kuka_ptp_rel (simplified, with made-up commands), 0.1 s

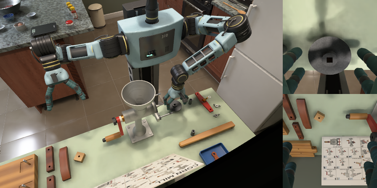R joints 116 122 -72 125 100 -100 -86, 300 -490 292, 50 0 -87, 0 100 0, 112, tips 19 -66 131, 19 66 131, -19 66 131, -19 -66 131. L joints 113 13 -121 119 -80 58 5, 326 14 44, 0 0 -100, -3 -100 0, 84, tips 18 50 131, 19 -50 131, -19 -50 131, -19 50 131. Torso joints 701. Base. Camera 835 -348 832, -62 21 -76, 37 93 -5

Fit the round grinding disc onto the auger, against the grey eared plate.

L: PTP_REL {A1 -0.32, A2 -0.12, A3 -0.23, A4 -0.23, A5 -0.33, A6 -0.17, A7 0.02}
L: GRIP(83.6)
